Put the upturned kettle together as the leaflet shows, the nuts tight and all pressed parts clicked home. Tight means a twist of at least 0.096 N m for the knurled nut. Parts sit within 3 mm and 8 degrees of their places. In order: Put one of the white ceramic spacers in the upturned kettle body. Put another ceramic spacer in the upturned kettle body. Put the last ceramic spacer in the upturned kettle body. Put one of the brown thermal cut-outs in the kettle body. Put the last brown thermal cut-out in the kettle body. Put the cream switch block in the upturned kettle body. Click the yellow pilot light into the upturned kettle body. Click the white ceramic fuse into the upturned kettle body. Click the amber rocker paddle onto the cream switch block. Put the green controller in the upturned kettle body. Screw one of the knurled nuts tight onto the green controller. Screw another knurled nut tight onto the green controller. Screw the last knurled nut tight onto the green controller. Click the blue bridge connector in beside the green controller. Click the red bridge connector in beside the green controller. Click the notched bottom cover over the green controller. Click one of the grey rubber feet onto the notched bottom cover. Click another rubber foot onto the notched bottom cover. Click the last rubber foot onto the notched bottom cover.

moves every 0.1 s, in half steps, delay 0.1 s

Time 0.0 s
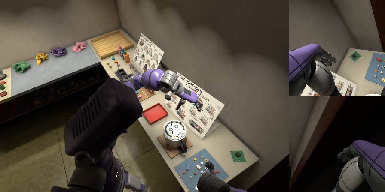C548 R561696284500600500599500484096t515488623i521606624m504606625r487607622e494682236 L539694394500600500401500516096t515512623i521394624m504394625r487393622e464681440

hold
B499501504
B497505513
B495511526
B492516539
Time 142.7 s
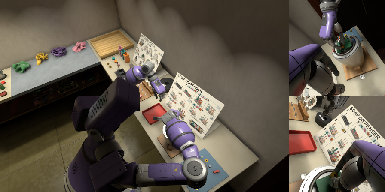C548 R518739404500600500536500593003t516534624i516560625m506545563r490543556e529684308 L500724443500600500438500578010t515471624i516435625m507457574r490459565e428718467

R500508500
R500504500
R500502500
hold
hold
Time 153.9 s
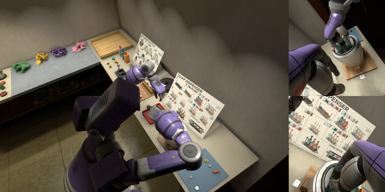C548 R516740403500600500588500547010t516530624i515568626m507543574r490540566e529684325 L500724443500600499438500578010t515471624i516435625m507457574r490459565e429718467

R534500504t499499500i501496499e500494492
R516498530
R490500540
R470500522t503503500
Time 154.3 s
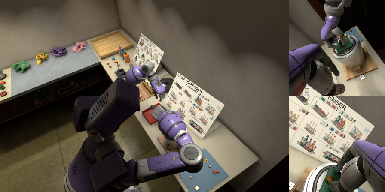C548 R521740405500600500588500547013t510525624i515564625m507543574r490540566e529684323 L500724443500600500438500578010t515471624i516435625m507457574r490459565e429718467

R466500496t507506500
R484500470t503504500
R510500462t500501500
R530502478
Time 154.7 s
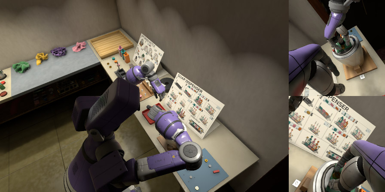C548 R516740404500600500588500547010t516530625i516568626m507543574r490540566e529684325 L500724443500600499438500578010t515471624i516435625m507457574r490459565e429718467

R534502504i499496499e502496488
R516500530
R490500540
R470500522
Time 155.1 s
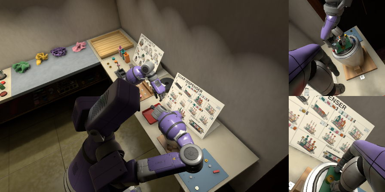C548 R521740405500600499588500547013t510526625i515564625m507543574r490540566e529684323 L500724443500600500438500578010t515471624i516435625m507457574r490459565e429719467

R466500496t507506499
R484500472
R510500462t501501500
R530500478i500498500
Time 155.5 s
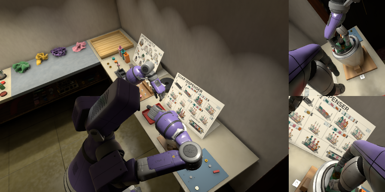C548 R516740404500600500588500547010t516530624i515568626m507543574r490540566e529684325 L500724443500600500438500578010t515471624i516435625m507457574r490459565e429719467

R534502504i501496499e500494492
R516500530i500499500
R492500538
R482500516
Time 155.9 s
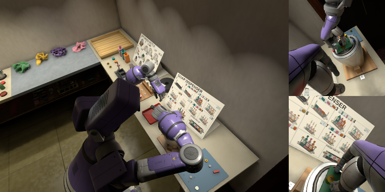C548 R521740405500600500588501547014t511525625i515564625m507543574r490540566e529684323 L500724443500600500438500578010t515471624i516435625m507457574r490459565e429718467

R488500492502492500500t506507499
R496504484500458500500t503506499
R498506490500420500500e507506424
R500504496500398500500t500503499e503504420
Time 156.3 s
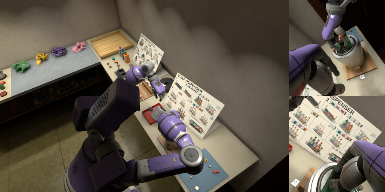C548 R518741404500600499577501564009t516530624i515564626m507543574r490540566e529684321 L500724443500600500438500578010t515471624i516435625m507457574r490459565e429719467

R500500500500400500500
R502500502502436500500t499499500
hold
Rt498499500
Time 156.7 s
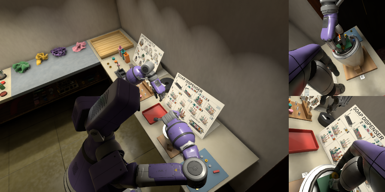C548 R518741404501600500531500595008t517530624i515564626m507543574r490540566e530685308 L500724443500600500438500578010t515471624i516435625m507457574r490459565e429718467

hold
Rt499500500i501497500
Ri501494500
R500500500500498500500
Ri500494500
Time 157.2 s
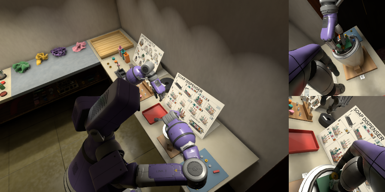C548 R519741404500600500531500595008t515529624i516561626m507543574r490540566e530686308 L500724443500600500438500578010t515471624i516435625m507457574r490459565e429718467

Rt500505499i500495498
Rt501512497i502488496m500500497r500500497
R498500500500504500500t502517495i503484493
R498500500500524500500m500500497r500500497
R498500500500544500500t502516495i503483493m500500497r500500497
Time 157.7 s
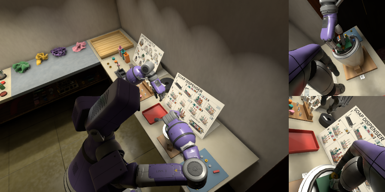C548 R519741404500600500531500595005t515531624i516559625m507543572r490540564e530686308 L500724443500600500438500578010t515471624i516435625m507457574r490459565e429718467

R498498500500556500500t502518494i503481493m500500497e500492534
R496498500500558500500t503521493i503480492m500500497r500500497
R498500500500560500500t505522493i504478491m500500497r500501497
R498500500500556500500m500500497
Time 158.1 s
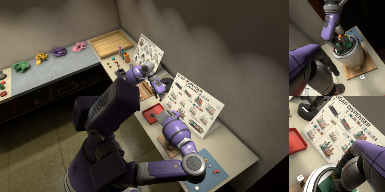C548 R518741404500600500562500578003t512532624i516558625m507544568r490540560e530685314 L500724443500600500438500578010t515471624i516435625m507457574r490459565e429718467

R500498500500534500500t508521493i504479491m500500497r500501497
R498500500500514500500m500500497r500501498
Rt510518494i502482493r500501498
Rt511520493i503481492m500501498r500501499
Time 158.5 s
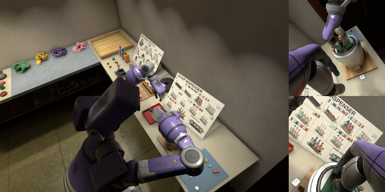C548 R518741404500600501580500559003t510533624i517558625m507544565r490542557e529685320 L500724443500600500438500578010t515471624i516435625m507457574r490459565e429718467

R500500500498502500500t511521492i503479491r500501499
R498500502498518500500e498490520
R498500502500534500500
R500500500500528500500
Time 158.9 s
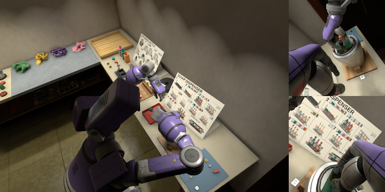C548 R518741404500600500583500555003t512533624i516558625m507545563r490543556e529684322 L500724443500600500438500578010t515471624i516435625m507457574r490459565e429718467

Rt511522492i504480491
hold
hold
R498498504500520500500i497479490
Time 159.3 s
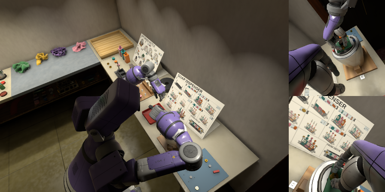C548 R519741404500600500590500544003t514533624i523557625m507545563r490543556e529684325 L500724443500600500438500578010t515471624i516435625m507457574r490459565e429718467

R496498506500536500500
R496500506500526500500t510522492i497478490
R498500502500510500500t513522492i500479491
Ri501480491
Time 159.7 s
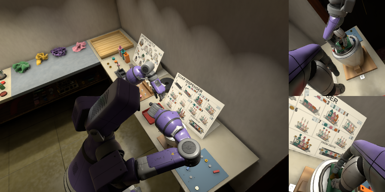C548 R518741404500600500596500529003t511533624i519557625m507545563r490543556e528685329 L500724443500600500438500578010t515471624i516435625m507457574r490459565e429718467

Rt514523491i503481492
R500500500500504500500
R500500500500520500500
R500500500500536500500e492500534
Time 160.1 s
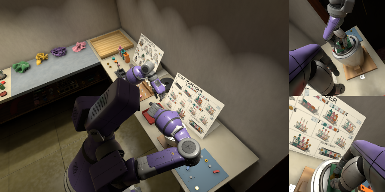C548 R518741404500600500596500528004t513532624i516558625m507545563r490543556e528685330 L500724443500600500438500578010t515471624i516435625m507457574r490459565e429718467

R500500500500528500500
hold
R500500498t505519493
Rt492508497i504479491
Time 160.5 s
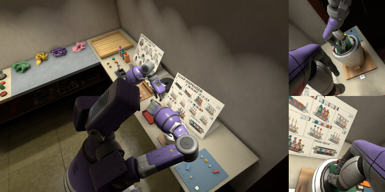C548 R519741405500600500599500511000t526545620i516556625m507545563r490543556e527685334 L500724443500600500438500578010t515471624i516435625m507457574r490459565e429719468

Rt492502500
R492496498t494502500
R492490496t493497502i502488495m500500502r500499502
R492482496t491487505i500500499m500499504r500499505
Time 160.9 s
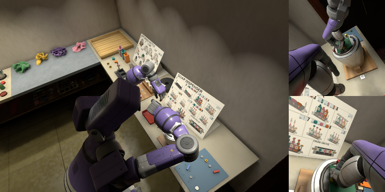C548 R519741405500600500599500511000t525551618i517554625m507545563r490543556e527685334 L500724443500600500438500578010t515471624i516435625m507457574r490459565e429719467

R494476498t490480506i498508501m500499509r500498509
R494478498t491481505i498510501m500499506r500498508
R500486500i499508501r500499505
Rm499500502r500500502
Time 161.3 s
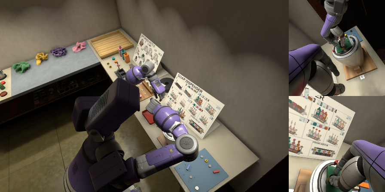C548 R518737404500600500599500511003t516534624i515561625m507543570r490541564e527683334 L500724443500600500438500578010t515471624i516435625m507457574r490459565e429719467

Rr500500501
Rm500500502
Rm500500502
R500500500500494500500
R500500500500478500500
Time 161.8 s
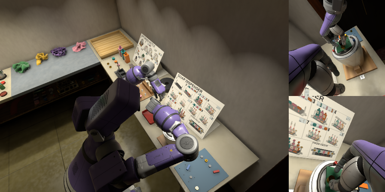C548 R518736404500600500599500511009t515530624i515564625m506543573r490540566e527683334 L500724443500600500438500578010t515471624i516435625m507457574r490459565e429719467

R500500498500440500500e510494446
R502500498500404500500
R502500498500382500500e513508394
R500500498502386500500
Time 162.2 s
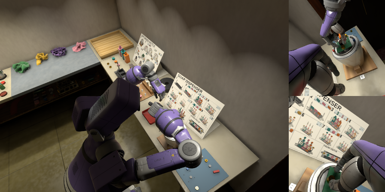C548 R518736404500600499587500549009t515529624i515564625m506543574r490540566e529682324 L500724443500600500438500578010t515471624i516435625m507457574r490459565e429718467

R502498500502426500500
R502498500502470500500
hold
hold
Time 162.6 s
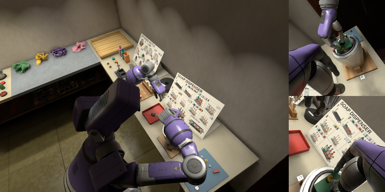C548 R519736404501600500549500587009t515529624i515564625m506543574r490540566e530684311 L500724443500600500438500578010t515471624i516435625m507457574r490459565e429719467

R500510500
R500520500500500502500
R500524500
R500518500
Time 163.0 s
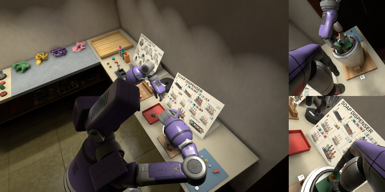C548 R518738404500600500549500587009t515529624i515564625m506543574r490540566e530686311 L500724443500600500438500578010t515471624i516435625m507457574r490459565e429719467

R500510500
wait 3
Rt500499500i500501500
hold
R500490500
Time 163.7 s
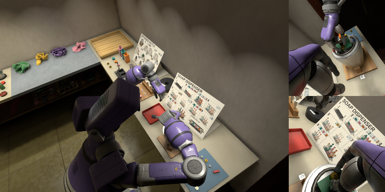C548 R519741404500600500549500587010t515529624i515565625m506543574r490540566e530687311 L500724443500600500438500578010t515471624i516435625m507457574r490459565e429719467

R500470500e498476498
R514462486
R538466462
R561482441
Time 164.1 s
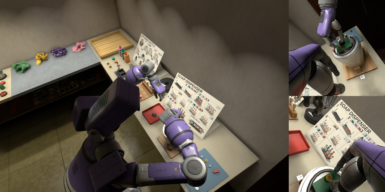C548 R520735402500600500549500587010t515529624i516565625m506543574r490540566e529684309 L500724443500600500438500578010t515471624i516435625m507457574r490459565e429718467

R575494427500502500500
R577516425e483510414
R573538427
R569556433
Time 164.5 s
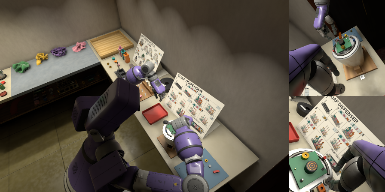C548 R536735388500600500550500587010t515529624i516565625m506543574r490540566e527685293 L500724443500600500438500578010t515471624i516435625m507457574r490459565e428718467

R565570435500502500500
R563576439
R561578439
R563576441
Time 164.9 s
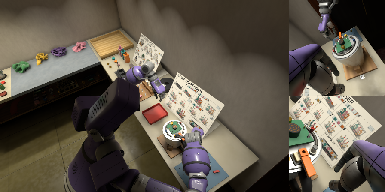C548 R549750374500600500551500586010t515529624i516565625m506543574r490540566e523692281 L500724443500600500438500578010t515471624i516435625m507457574r490459565e428718467

R561574441500502500500
R561578441e490518482
R557580443
R544576456
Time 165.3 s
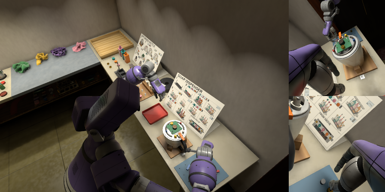C548 R562766362499600500551500586010t515529624i516565625m506543574r490540566e520697276 L500724443500600500438500578010t515471624i516435625m507457574r490459565e428718467

R524568476500502500500
R508548494
R500522500
hold
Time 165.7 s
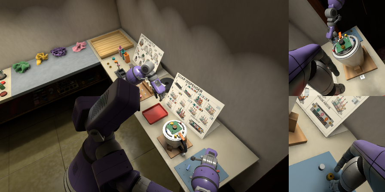C548 R566778358499600500552500586010t515529624i516565625m506543574r490540566e520702277 L500724443500600500438500578010t515471624i516435625m507457574r490459565e429718467

hold
R500500500
R504506504t500499500i499501500
R508516510
R510522512
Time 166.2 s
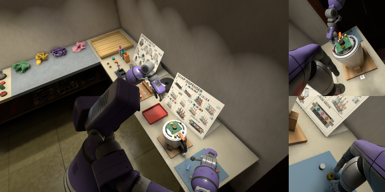C548 R567779358499600500552500585011t515528624i515565625m506543574r490540566e521702277 L500724443500600500438500578010t515471624i516435625m507457574r490459565e429718467

R510524510i500501500
R506522506
R502522502500500498500
R500516500
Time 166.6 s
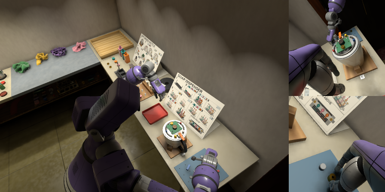C548 R568784360499600500552500585012t515528624i515566625m506543574r490540566e522705281 L500724443500600500438500578010t515471624i516435625m507457574r490459565e429718467

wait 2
R500500500
hold
Rt500504500i500495500
hold
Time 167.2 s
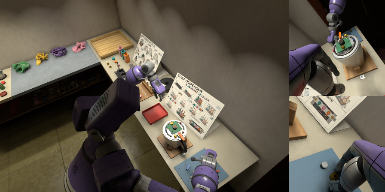C548 R568786360500600500552500585012t515528624i515566625m506543574r490540566e522706281 L500724443500600500438500578010t515471624i516435625m507457574r490459565e429718467

Rt500504500i500495500
Rt500504500i501494500
hold
Rt500501500i500497499
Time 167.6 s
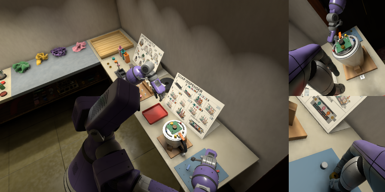C548 R568785360500600500552500585005t515532624i516561626m506543574r490540566e522706281 L500724443500600500438500578010t515471624i516435625m507457574r490459565e429718467

Rt501505498i501494497m500500499r500500499
Rt501510497i501490496m500500497r500500497
R498492502
R496474506500498500500t501510497m500500497r500500497
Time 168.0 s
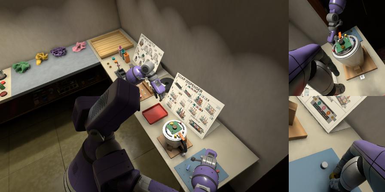C548 R568786360500600500552500585004t515532624i516559625m506544572r490540564e522706281 L500724443500600500438500578010t515471624i516435625m507457574r490459565e429719467

R486450516500494500500m500500497r500500497e502474494
R470432532500490500500m500500497e502468494
R456422544500488500500m500500497r500500497e504468500
R450416548500486502500e506470506
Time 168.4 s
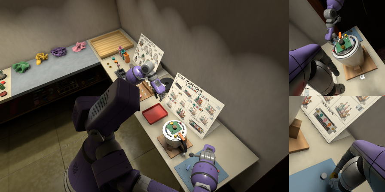C548 R564774364500600500548500588004t515532624i516559625m506544569r490540561e522702280 L500724443500600500438500578010t515471624i516435625m507457574r490459565e429719467

R450414550500486502500m500500497r500501497e506466506
R452414550500488500500
R450414552500486500500
R450414550500486502500m500500497r500501498
